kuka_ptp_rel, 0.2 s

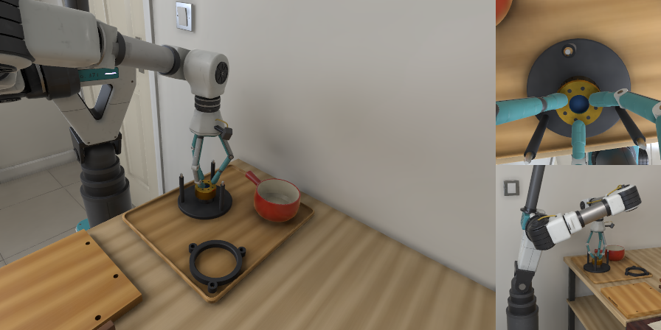R joints 126 6 -98 120 107 -75 -129, 429 142 79, 1 0 -100, -53 -85 0, 27, tips 0 -20 199, 18 10 199, -17 10 199. Torso joints 184. Camera 955 -234 518, -61 61 -51, 67 74 9

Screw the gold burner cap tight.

PTP_REL {A1 -2.41, A2 0.45, A3 1.52, A4 -0.24, A5 -1.01, A6 -2.04, A7 -18.88}
GRIP(28.0)
SET_torso({t1 1.0})
